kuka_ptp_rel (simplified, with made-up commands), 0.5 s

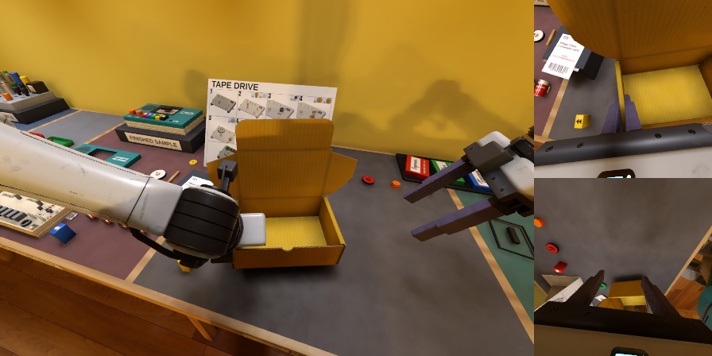R joints 100 98 -84 122 -67 82 -35, 354 -346 146, 22 39 -89, -87 49 0, 86. L joints 113 14 -113 124 -111 71 -71, 419 11 62, 49 -6 -87, -13 -99 0, 9. Torso joints 278. Base. Camera 154 -14 456, 75 -13 -65, -17 -99 0

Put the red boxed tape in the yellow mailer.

R: PTP_REL {A1 3.73, A2 0.04, A3 -3.08, A4 0.03, A5 -0.22, A6 0.82, A7 0.28}
L: PTP_REL {A1 0.05, A2 -0.08, A3 0.16, A4 -0.26, A5 0.25, A6 -0.03, A7 -0.22}
L: GRIP(7.6)
SET_base({forward 5.9, left 0.0, turn_left 2.87})
